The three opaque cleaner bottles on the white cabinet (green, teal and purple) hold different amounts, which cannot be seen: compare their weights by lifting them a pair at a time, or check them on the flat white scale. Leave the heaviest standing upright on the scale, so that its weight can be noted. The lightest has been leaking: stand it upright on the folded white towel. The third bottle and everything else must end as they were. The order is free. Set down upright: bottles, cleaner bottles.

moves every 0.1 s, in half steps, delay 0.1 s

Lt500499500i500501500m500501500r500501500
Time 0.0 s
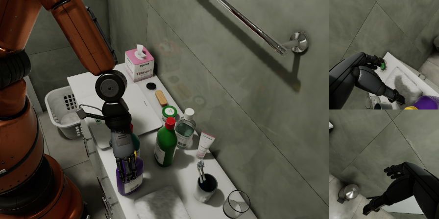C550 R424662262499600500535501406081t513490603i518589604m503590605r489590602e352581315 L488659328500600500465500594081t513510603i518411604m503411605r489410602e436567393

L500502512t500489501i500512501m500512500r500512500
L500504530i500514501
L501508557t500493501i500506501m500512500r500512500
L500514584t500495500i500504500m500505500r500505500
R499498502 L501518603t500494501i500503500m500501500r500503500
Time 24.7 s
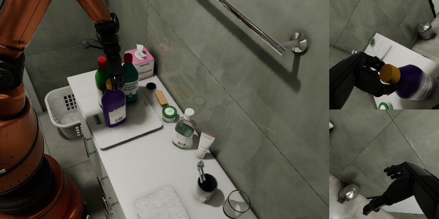C550 R424662262499600500535501406081t513490603i518589604m503590605r489590602e352581315 L472678420500600500465500594036t511486604i517435606m504441604r490443602e439571409

Lt501507500i500493499m500489500r500487500
Li500498500m500495500r500492500
Lt500499500i500501500
hold
hold
hold
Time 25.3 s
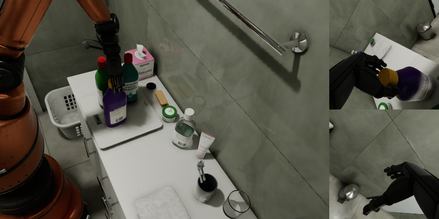C550 R424662262499600500535501406081t513490603i518589604m503590605r489590602e352581315 L472678419500600500465500594055t512494604i517427605m503427605r489428602e439571409

Lt500494500i500504500m500505500r500505500
hold
Li500504500m500505500r500505500
Lt500495500i500505500m500505500r500505500
Lm500505500r500505500
Lt500496500i500505500m500505500r500505500
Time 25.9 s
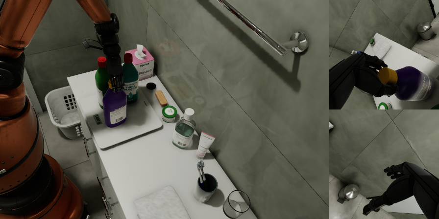C550 R424662262499600500535501406081t513490603i518589604m503590605r489590602e352581315 L472678420500600500465500594042t512488604i517433606m504434605r489434602e439571409

Lt500496500i500505500m500505500r500505500
Lt500496500i500505500m500505500r500505500
Lt500501500i500506500m500501500r500505500
Lt501496500i500502500m500501500r500504500
Lt501486498i500506499m500503499
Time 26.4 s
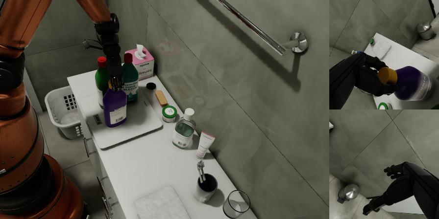C550 R424662262499600500535501406081t513490603i518589604m503590605r489590602e352581315 L472678419500600500465500594036t512486605i517438606m504438606r490441602e439571409

Lt502476494i500510497m500506498
Lt501482496i500509498m500505498
Lt501482496i500511497m500508498r500502500
Lt501484497
hold
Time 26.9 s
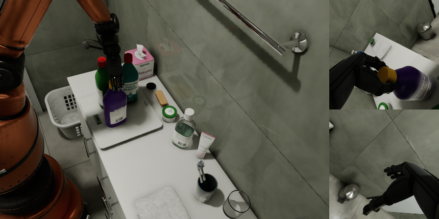C550 R424662262499600500535501406081t513490603i518589604m503590605r489590602e352581315 L472678419500600500465500594033t513483604i518438605m503438605r490444602e439571409

Lt501483496
L500494500
L500488500
L501476498
L503464495
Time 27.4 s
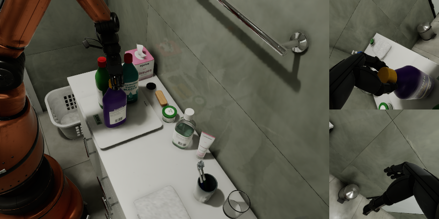C550 R424662262499600500535501406081t513490603i518589604m503590605r489590602e352581315 L472677419500600500465500594033t513484605i518439605m503439605r490445602e438570409

L507456483
L514454471t501480495i499512498
L521458457t501477494i499513497m501508497
L530468446t502475493i499514497m501509497
L535480432
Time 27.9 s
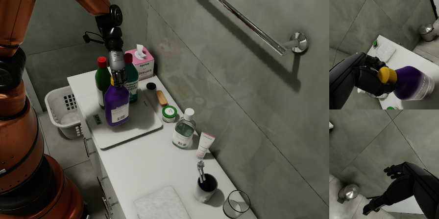C550 R424662262499600500535501406081t513490603i518589604m503590605r489590602e352581315 L476666412500600500465500594033t512484604i517439605m503439605r490445602e430565406

L541490420
L546496411
L549498406
L547498405
L547498405
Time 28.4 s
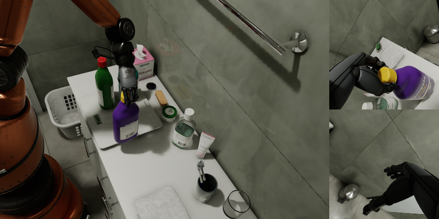C550 R424662262499600500535501406081t513490603i518589604m503590605r489590602e352581315 L488664389500600500465500594032t512483604i517439605m504438605r490445602e429564404

L549498406
L549498406
L549498406
L549498406
L549498406
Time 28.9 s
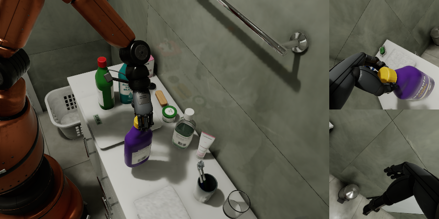C550 R424662262499600500535501406081t513490603i518589604m503590605r489590602e352581315 L500664364500600500465500594032t512483604i517439605m504438605r490445602e437568399

L547498405
L547498405e546530470
L549498406
L550498409
L546498407
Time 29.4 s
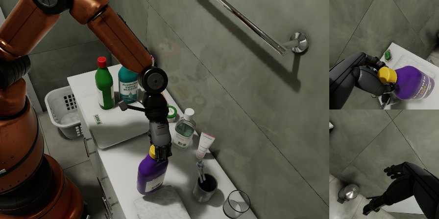C550 R424662262499600500535501406081t513490603i518589604m503590605r489590602e352581315 L512664341500600500465500594032t512483604i517439605m504438605r490445602e449575391

L541500415
L536504429
L530510441
L523516453
L515518467
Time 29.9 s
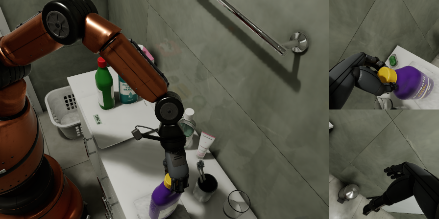C550 R424662262499600500535501406081t513490603i518589604m503590605r489590602e352581315 L523666319500600500465500594032t512483604i517439605m504438605r490445602e458585378

L510518482
L505516491
L502512496
L500506500
hold
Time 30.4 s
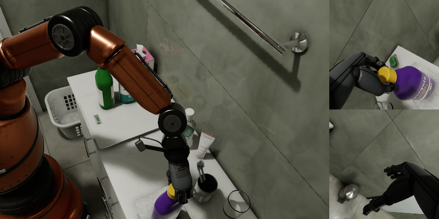C550 R424662262499600500535501406081t513490603i518589604m503590605r489590602e352581315 L525670314500600499465501594032t512483604i517439605m504438605r490445602e461590374

L499506502
hold
hold
L499504502502500501500t501487498i500508499m500505499
Lt499500500i500501500m500501500
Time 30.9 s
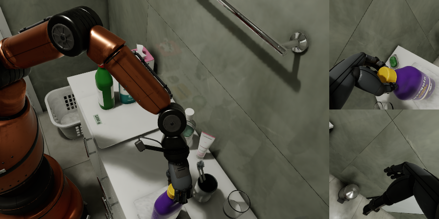C550 R424662262499600500535501406081t513490603i518589604m503590605r489590602e352581315 L525670314500600499465501594032t512483604i517439605m504438605r490445602e461590374

Lt500502500i500498500m500498500r500498500
L499504502t500504500i500496500m500496500r500495500
Lt500509500i500489500m500489500r500488500
L499498502t500514499i500486499m500487499r500483500
L497480501t500509500i500490500m500491500r500484500
